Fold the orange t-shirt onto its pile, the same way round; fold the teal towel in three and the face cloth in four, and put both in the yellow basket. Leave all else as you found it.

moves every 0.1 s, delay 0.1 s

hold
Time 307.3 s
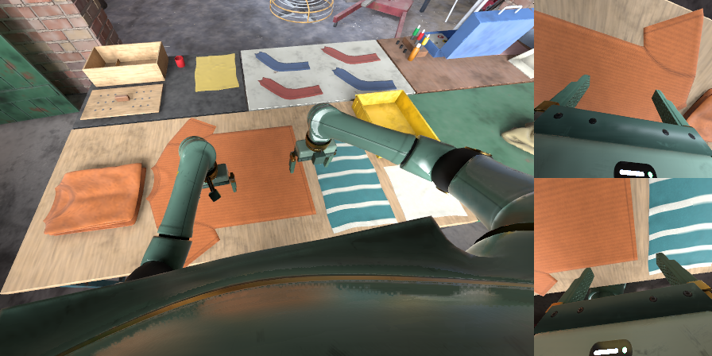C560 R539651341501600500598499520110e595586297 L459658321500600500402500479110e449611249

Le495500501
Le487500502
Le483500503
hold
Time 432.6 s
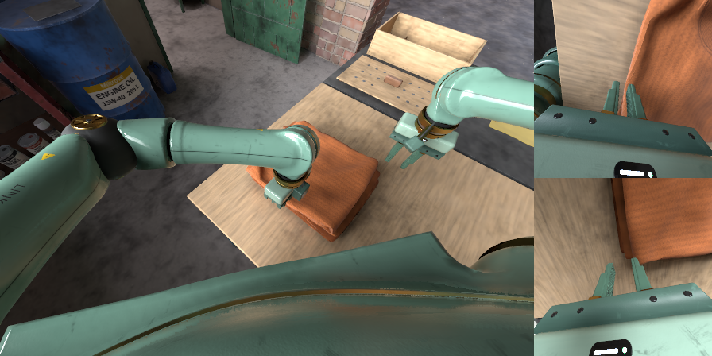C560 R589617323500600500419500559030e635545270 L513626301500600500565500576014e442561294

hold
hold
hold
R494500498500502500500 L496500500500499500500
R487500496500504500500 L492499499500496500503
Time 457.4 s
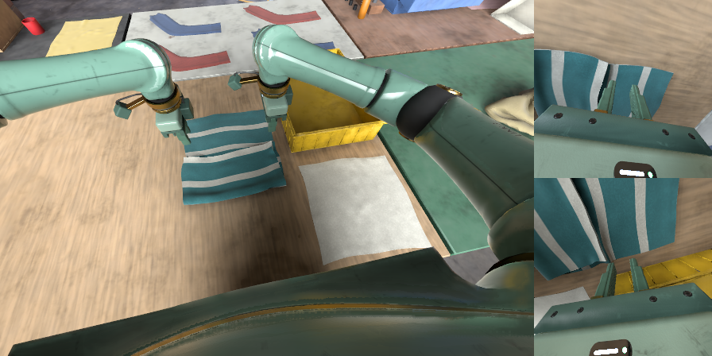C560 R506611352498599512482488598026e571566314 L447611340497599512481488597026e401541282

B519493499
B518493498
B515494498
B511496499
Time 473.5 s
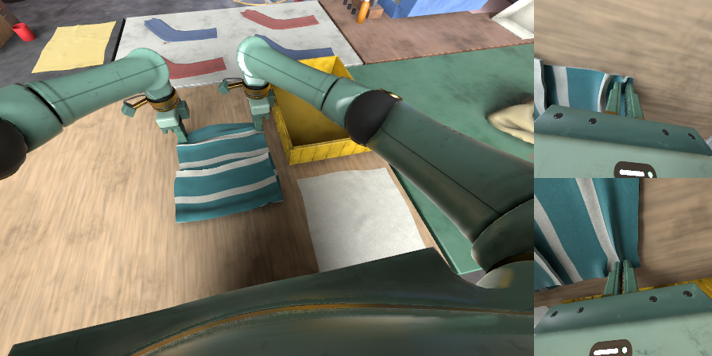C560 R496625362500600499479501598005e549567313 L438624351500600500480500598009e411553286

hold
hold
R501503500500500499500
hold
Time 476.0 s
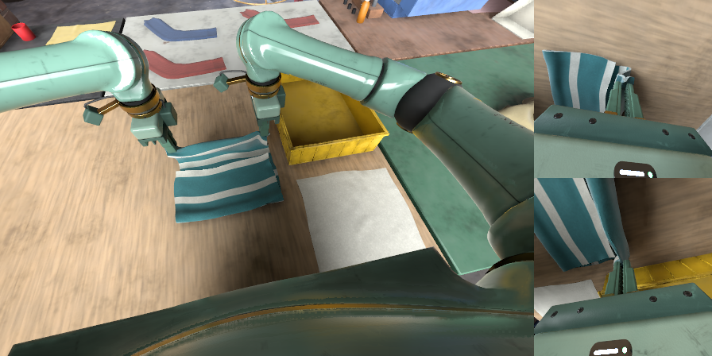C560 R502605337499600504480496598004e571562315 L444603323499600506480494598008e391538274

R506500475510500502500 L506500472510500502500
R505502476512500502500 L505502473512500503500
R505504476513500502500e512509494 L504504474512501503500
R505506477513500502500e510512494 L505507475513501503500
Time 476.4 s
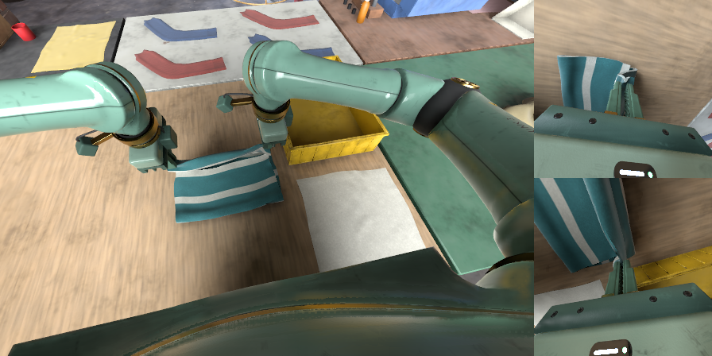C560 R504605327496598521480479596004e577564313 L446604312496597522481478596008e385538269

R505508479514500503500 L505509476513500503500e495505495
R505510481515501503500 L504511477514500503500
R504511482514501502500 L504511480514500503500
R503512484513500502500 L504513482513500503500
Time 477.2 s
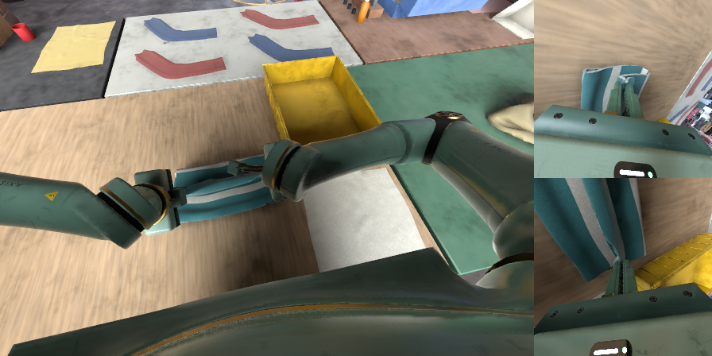C560 R506615314489584554484445582004e580576307 L450614298489584554484445582008e386550268

R502512495505500501500 L501513495505500501500
R501511497504500501500 L500511496503500501500
R501509498 L500509497
R501507499 L500507498501500500500
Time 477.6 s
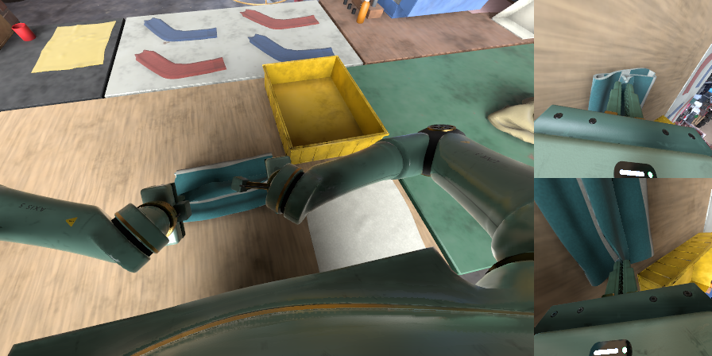C560 R507619312488580558484440579004e581580304 L450619296488580558485441579008e387555268

R500505500 L500505499
R500503500
hold
R501501500
hold
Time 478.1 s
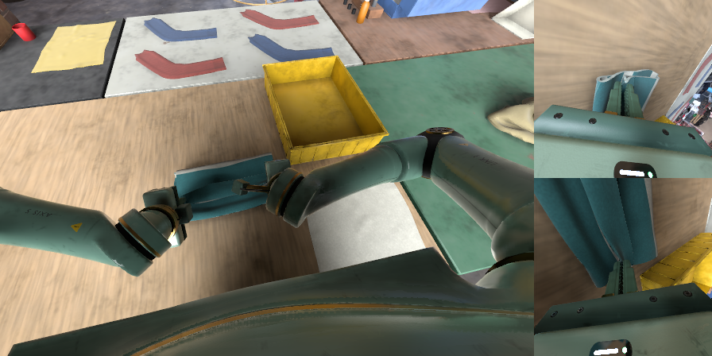C560 R507621312488580558484440579004e581580304 L450620296489580559484440578008e387557267

hold
R501499500 L500500500
R501498500500500499510 L500499500498499501510
R500498501495500498500 L499499500493499500506
R500498501490500497511 L499498500489500498506
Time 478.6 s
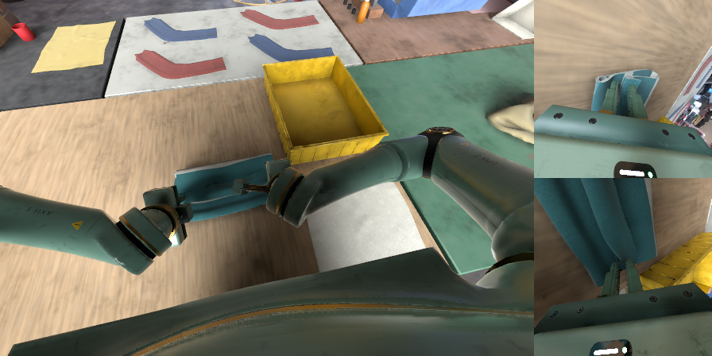C560 R507620312489582556483443580014e581580304 L450620296488582556484443581014e387555268

R500497500487501497500 L500497500487500497500
R500497499486501497500 L500497500486500497500
R500496500485500497500 L500496500485500498500
R499494502486500497500 L500494501486500498500
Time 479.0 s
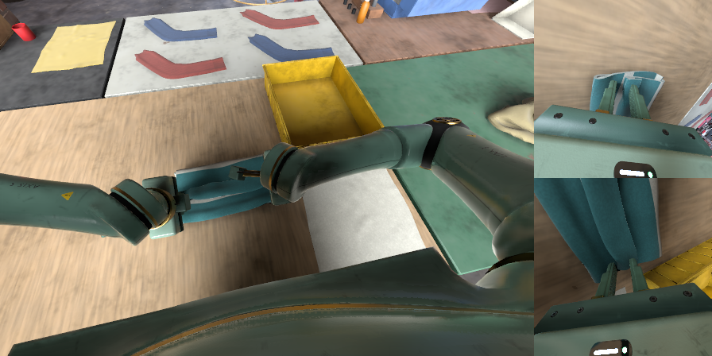C560 R507619312493592539482460590024e580575307 L450619296491592539482460590024e386549268

R499491505487500498500 L500491504486500497500
R498488509488500498500 L498489508488500497500
R497489513490500498500 L498491511490500498500
R496493515492500499500 L498495513492500498500
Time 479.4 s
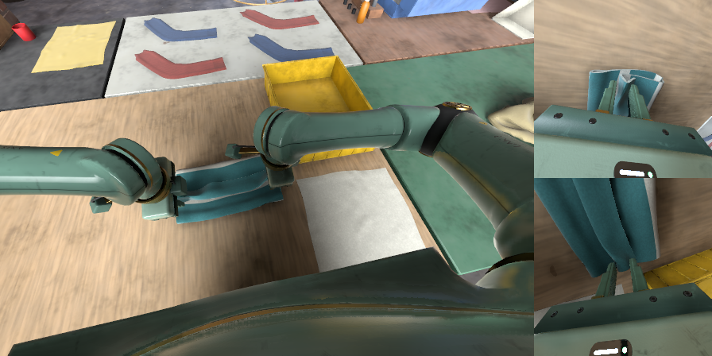C560 R506615316496597523481477595024e579570310 L449615299495597522481477596024e385543268

R497497515493500499500 L498497513493500499500
R498499513494500499500 L498498510495500499500e503494504
L499499506497500499500
R500500502
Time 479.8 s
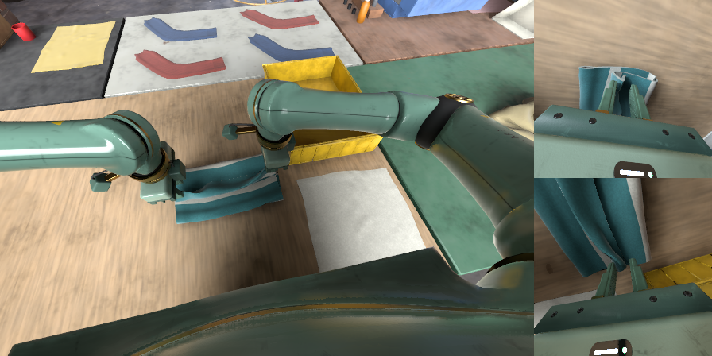C560 R505614321497599515481485597024e578568311 L449614303497599514481485597024e386541269

hold
hold
R500502499494500499512 L500502498494499499512
R500504498488499498520 L500505497488499498520
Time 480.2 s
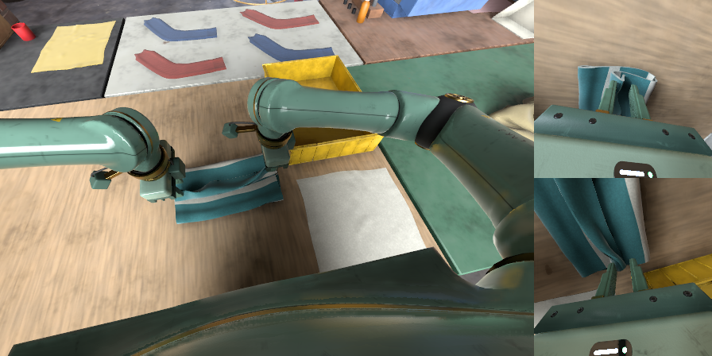C560 R505615321498599512481488597036e578568312 L448615303497599511480488597025e386541270

R500506498485499497500 L501507498486500497500
R500508498485500497500 L501507498486500497500
R500508498486500497500 L500507498486500497500
R501506498488500497500 L500506498487500497500
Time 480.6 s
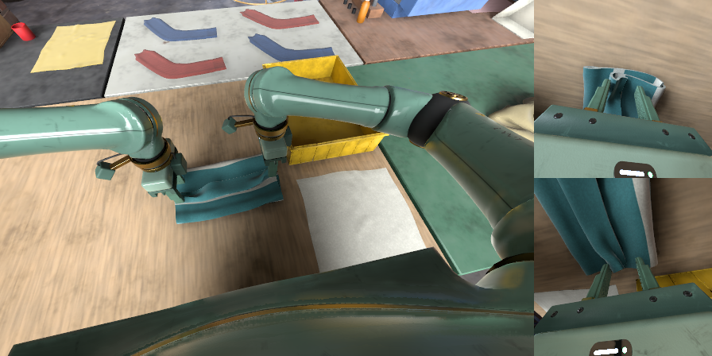C560 R505618320502600491480510598044e575568312 L449618302501600491480509598044e389542272

R501504496491500498500 L501504496491500498500
R502502493494500499503 L502502493494500499503
R503501488 L502501488
R503501485499500500500 L503500485
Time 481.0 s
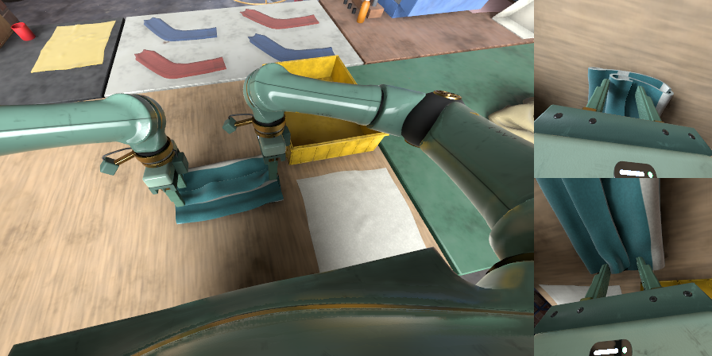C560 R506619318504598481480519596047e574568312 L449619299504598481480520596047e390543273

R503501482499500500497e505504496 L503500482
R504500481e506504497 L504500481
R504499480e506502498 L504499480
R505499480e506501499 L504499480
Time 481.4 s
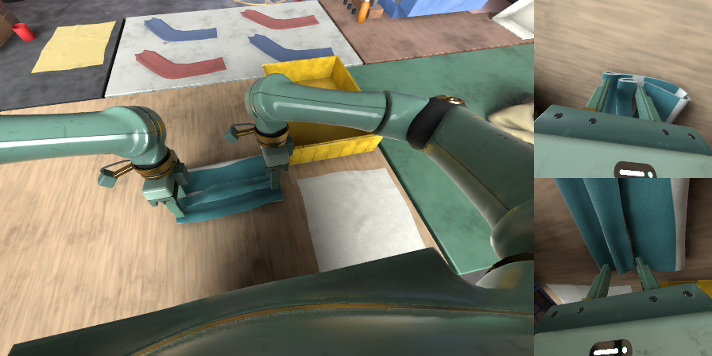C560 R507620310504598481480520596044e576569311 L451619292503598481480519596047e388543271

R504498481e505500498 L504498481
R504499481e504501498 L504499481
R504499481500500500503e504501499 L504498481
R504499481e504501499 L503499481
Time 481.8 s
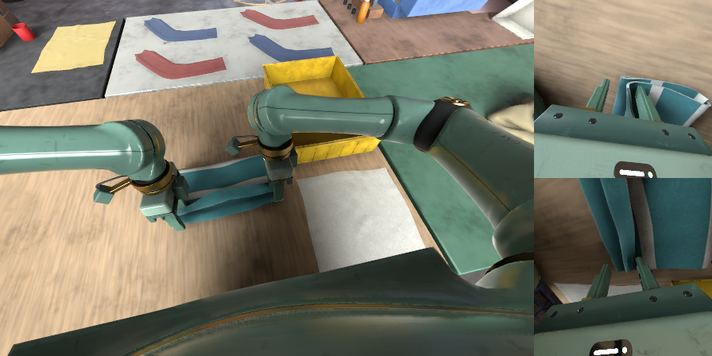C560 R509619302504598481480520596047e579570311 L452619284504598481480519596047e387543270

R504498482e503500499 L503498482
R504498483e502500499 L504498482
R504497484502500500500e502499500 L504497484502500500500
R503494485504500500500e502497501 L503494486504500501500
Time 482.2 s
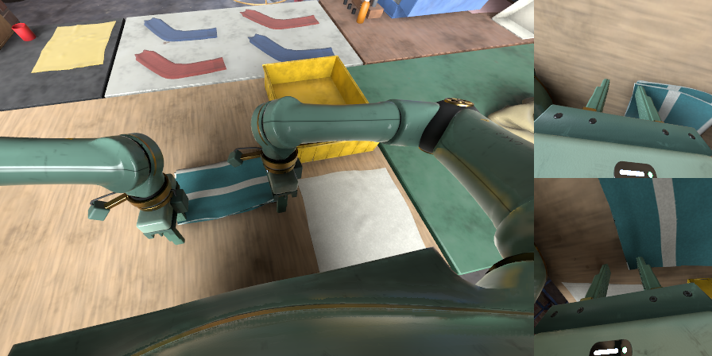C560 R510619295504598482480518596047e580570310 L454618277503598482480518596047e386543269

R502490488507500501500 L502490488507500501500
R502488491509500502500 L502488491509500502500
R502487494510500502500 L501487495509500502500
R501486498508500502500 L500486498508500502500
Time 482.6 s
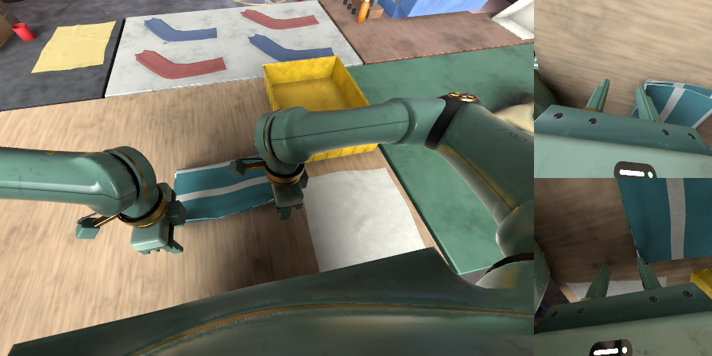C560 R511614291501600494480506598047e580567312 L454614274501600494480506598047e385540268

R500491500505500501500 L500491499505500501500
hold
hold
hold
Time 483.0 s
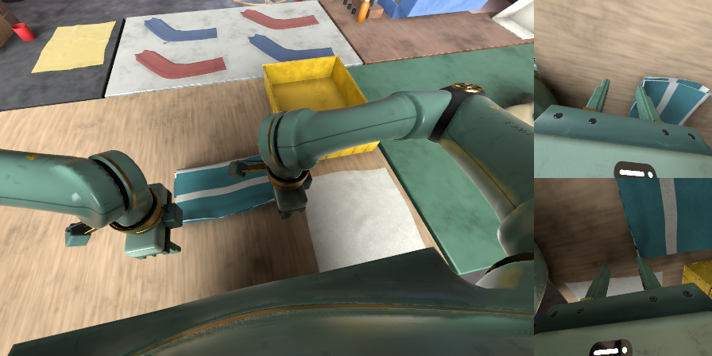C560 R511612291500600498480502598047e580564312 L454612273500600498480502598047e385538268

hold
R500499499
hold
R500499499
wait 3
B498498496
B493492486
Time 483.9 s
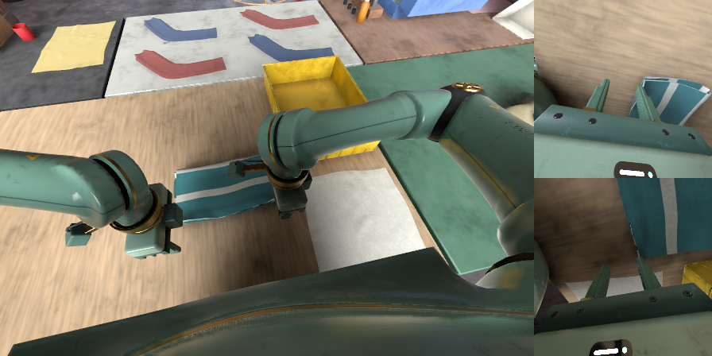C560 R511612291501600498480502598047e580564312 L455612273500600498480502598047e386538268

B485485471
R502499499 B476478456
B469472444
B465468435
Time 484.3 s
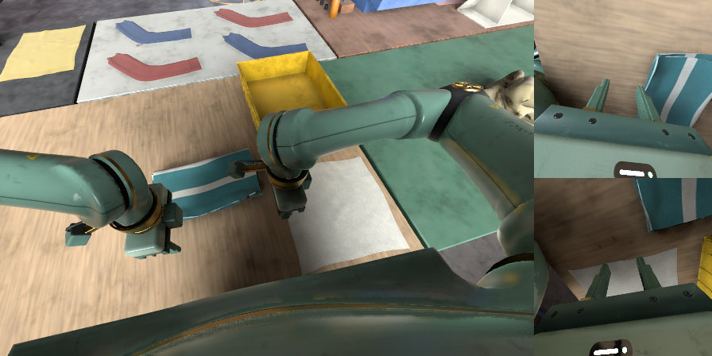C560 R511612291501600498480502598047e580564312 L455612273500600498480502598047e385538268

L501499499 B463466431
B463466431
B465468437
B470472445
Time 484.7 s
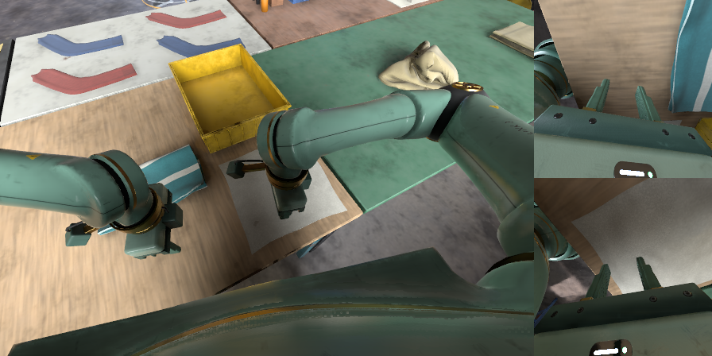C560 R511612291500600498480502598047e579564313 L454612273500600498480502598047e385538268

B476477456
B485485471
B493493487
hold
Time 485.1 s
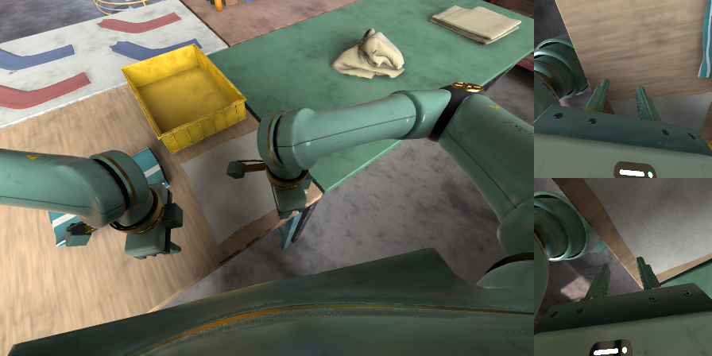C560 R511612291500600499480501598047e579564313 L454612274500600498480502598047e384538269

hold
hold
hold
R498500506500499500500 L499500504500499500500
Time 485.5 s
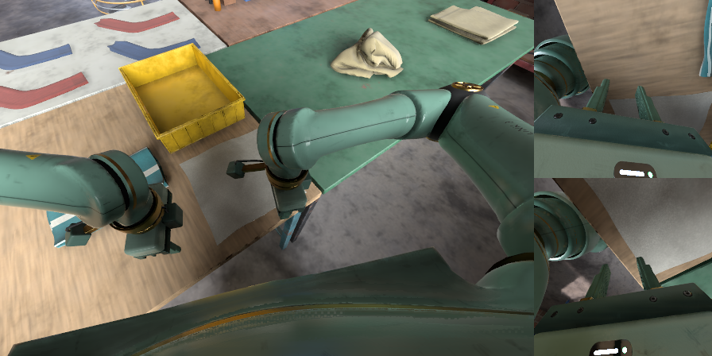C560 R511612291500600498480502598047e579564313 L454612274500600498480502598047e385538268

R496500513500498500497 L497500511500498500497
R494500522500497500500 L496500518500496500500
R492500528501496501500 L495500523501495500496
R490500534501494501497 L494501527501494500500
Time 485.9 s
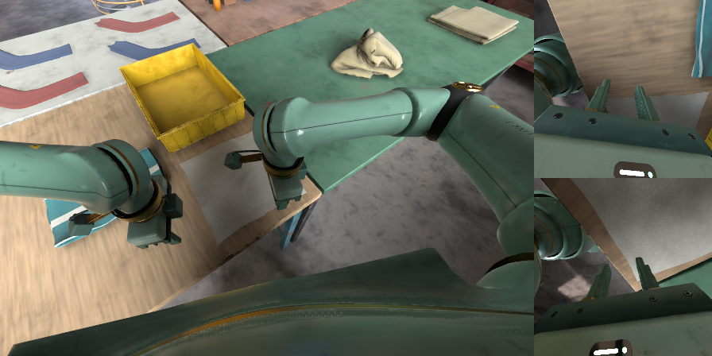C560 R508612300500600498476502597044e579564313 L453612280500600498475502597040e385538268

R490501536501494500494e493505500 L494501530501494500500
R490501537501494500500e491506500 L494501531501494500500
R490502537501494501500e490506500 L495502530501494500495
R490502537501494501500e489505500 L495502529501494501500
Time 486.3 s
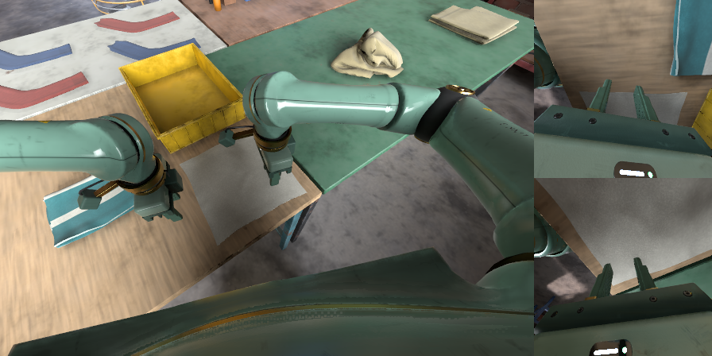C560 R504612315500600499467501595038e576566313 L450612293500600499467501594035e386538269

R490502536501494501495e487505500 L495503528501494501497
R490502536501494501500 L495503528501493500500
R491503536501494500497 L495503528501493500500
R491504535502493500500 L495503528501494500500
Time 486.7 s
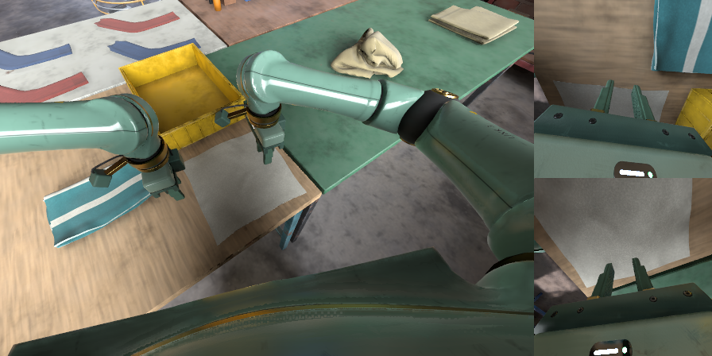C560 R500614330500600498459501591030e570567313 L448614305500600499458500591032e388539271

R491505535502494501500 L496505527501494500497
R492508534501495501500 L497508526500495500500
R492511533500495500500 L497511525500496500500
R492514530501496500500 L497513523501497500500
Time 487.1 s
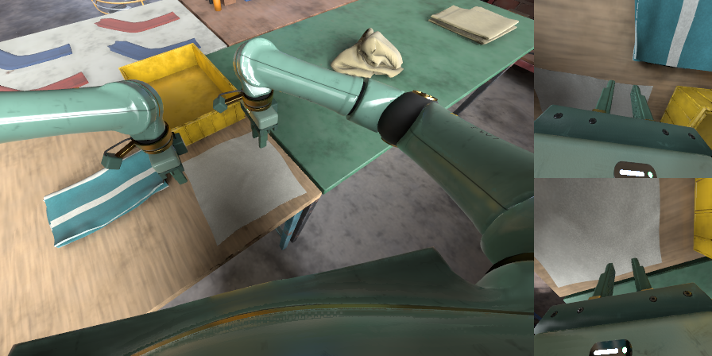C560 R497617344500600498452501588030e561569313 L447617316500600499451501587029e392541275

R493515526501497500500 L497514520501497500500
R495513520501498500500 L498512515
R497510514501498500500 L499508511500498500500
R498505507 L500504505
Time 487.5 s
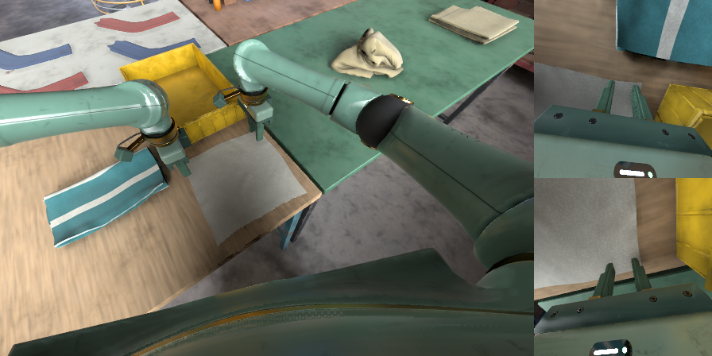C560 R495623353501600498448502586030e553569312 L446622323500600499449501586029e395545277

hold
L500499499501500500500
hold
hold
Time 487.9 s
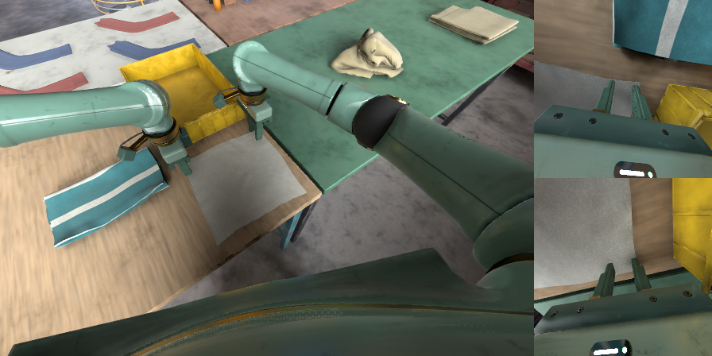C560 R495623354501600499448501586030e553569312 L446623323500600499448500585029e395545277

L500500500
hold
R501500499
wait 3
R502500500 L502500501
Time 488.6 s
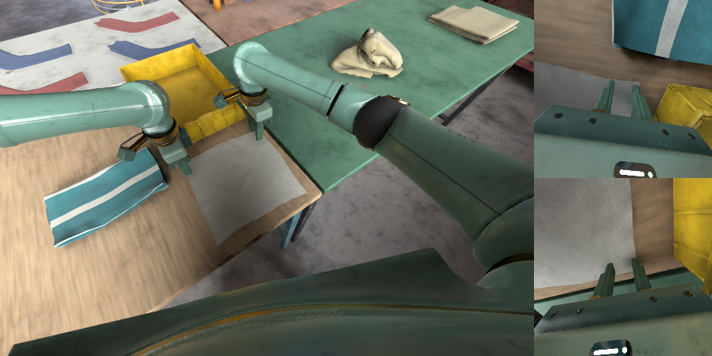C560 R495623354501600499448501586030e553570312 L446623323500600499448500585029e395545277

R504502500 L505502503
R504504501 L506505503
R502506500 L504506501
R500505499 L501506500
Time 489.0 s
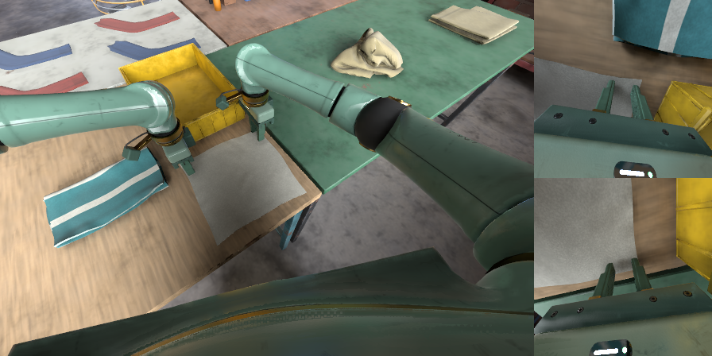C560 R496625354501600499448501586030e554570312 L447625324500600499448501585029e397546279

R500504499 L500505500
R500504500500500500497 L500505499500500500497
L500504499
hold
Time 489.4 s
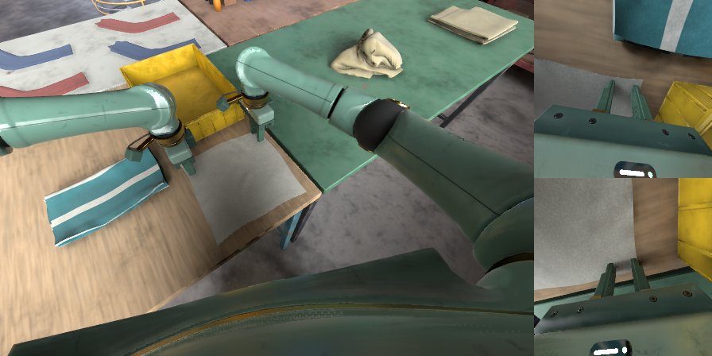C560 R496626354500600500448501586027e554571312 L447625325500600500448500585027e397547279

L499503500
R501503499 L500503499
hold
R501503498499500500497 L500503498499501499497
R502503498
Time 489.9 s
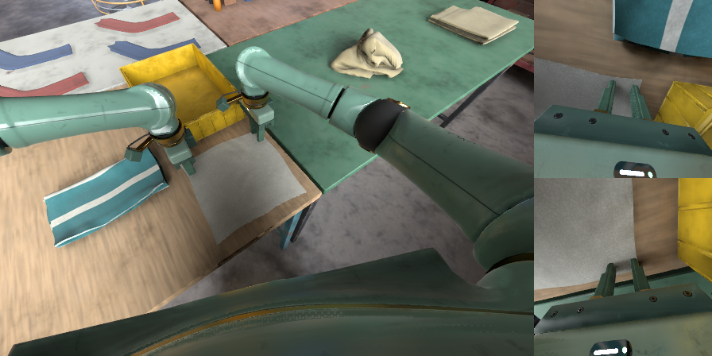C560 R496625354500600499448501586025e554571312 L447625324500600500448500586024e397547279

R502503498499500500494 L501503498499500500495
R502503498 L501503497
R502503498500500499495 L501503497500500500494
R502503498 L501503497
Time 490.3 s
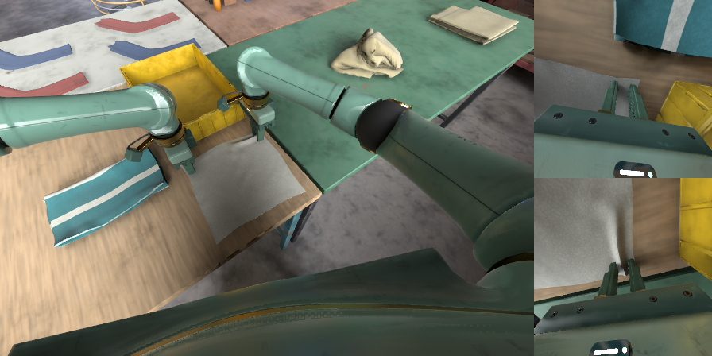C560 R496625353500600499448501585014e555571312 L448625324500600500449500586015e397547279

R502503498499500500496 L501503497499500500495
R502503498499500500500 L501503497
R502503498499500500495 L501503497499500500495
R502503498500500499495 L500503498500500500495
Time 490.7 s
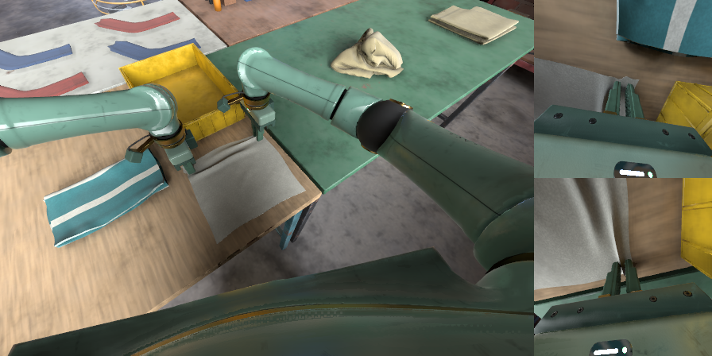C560 R497625353500600499448501585003e555571312 L448625323500600500449500586001e397547279

hold
hold
R501503500
L500503498499500500500
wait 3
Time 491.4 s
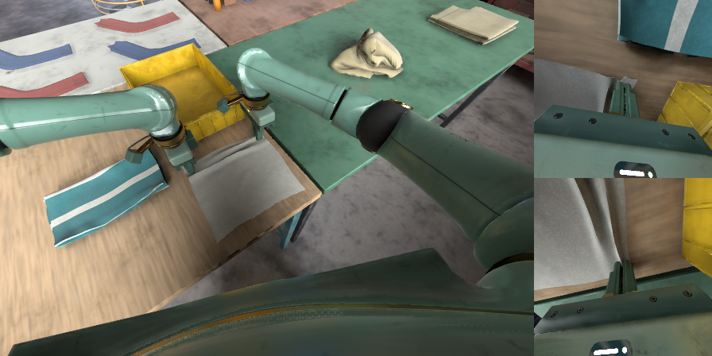C560 R497625353501600499448501585003e555571312 L448625323500600500449500586001e397547279

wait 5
L499504499
hold
L499503499
hold
R501504500
hold
R501503500
hold
hold
L499504499
hold
L499503499
hold
hold
hold
hold
L499504499
hold
hold
L499503499
R501504500
hold
R501503500
L499504499
hold
hold
L499503499
hold
hold
hold
hold
L499504499
hold
hold
L499503499
R501504500
hold
R501503500 L499504499
hold
hold
L499503499
hold
hold
hold
R501501500 L499501499
R502499500 L500499498
R502494499 L500495498
